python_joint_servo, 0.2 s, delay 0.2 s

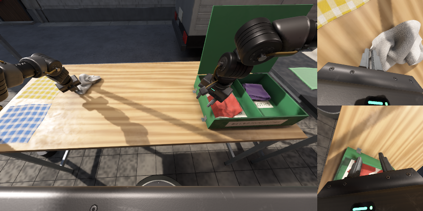R joints 116 35 -112 125 -67 3 42, 476 -209 964, 18 10 -98, 67 72 19, 49. L joints 91 42 -122 54 -47 0 -29, 692 551 817, 37 20 -91, 64 -76 9, 9. Torso joints 686. Base. Head 0 52. Camera 124 -1 1375, 62 0 -79, 0 -100 0
right.servo_j([2.018, 0.617, -1.949, 2.185, -1.172, 0.059, 0.731])
right.gripper.move(0.049)
left.servo_j([1.593, 0.730, -2.133, 0.948, -0.823, 0.003, -0.511])
left.gripper.move(0.009)
torso.move(0.686)
base.move(0.000, 0.000, 0.000)
head.move(0.000, 0.908)

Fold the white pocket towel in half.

left.servo_j([1.617, 0.736, -2.129, 0.962, -0.850, 0.004, -0.507])
left.gripper.move(0.008)
